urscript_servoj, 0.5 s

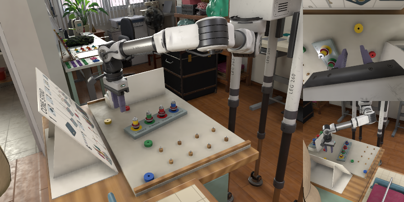R joints -30 109 100 92 71 80 -68, 766 -152 79, 0 -1 -100, 14 -99 0, 40. Torso joints 627. Base. Camera 1040 666 501, -41 -80 -44, -86 50 -10
servoj([-0.5150, 1.8939, 1.7481, 1.6094, 1.2442, 1.3876, -1.1784])
rq_move(163)
set_torso([0.627])
set_base([0.000, 0.000, 0.0000])

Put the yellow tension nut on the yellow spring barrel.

servoj([-0.3659, 1.8443, 1.8320, 1.3649, 1.2432, 1.3755, -1.4503])
